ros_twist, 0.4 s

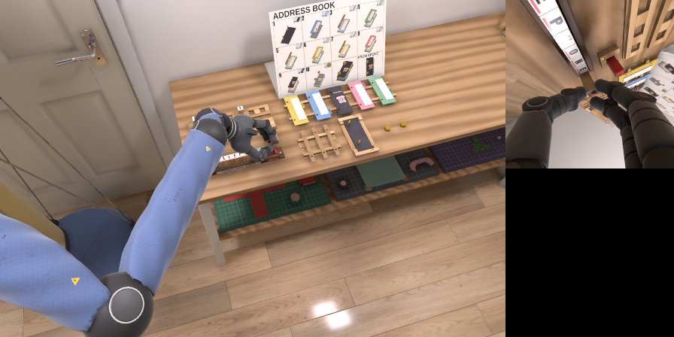R 847 -41 89, 65 12 -75, 27 89 38, 7, tips 0 -16 176, 15 17 178, -15 11 176. Base. Camera 667 -684 1067, 10 50 -86, 98 -22 -2

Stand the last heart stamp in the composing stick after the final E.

twist: {linear: {x: -0.005, y: 0.001, z: -0.063}, angular: {x: 0.00, y: 0.00, z: 0.00}}
gripper: {position: 0.000}
thumb: {thumb_x: 0.000, thumb_y: 0.000, thumb_z: 0.000}
index: {index_x: 0.000, index_y: 0.000, index_z: 0.000}
middle: {middle_x: 0.000, middle_y: 0.000, middle_z: 0.000}
cmd_vel: {linear: {x: 0.000, y: 0.000}, angular: {z: 0.000}}
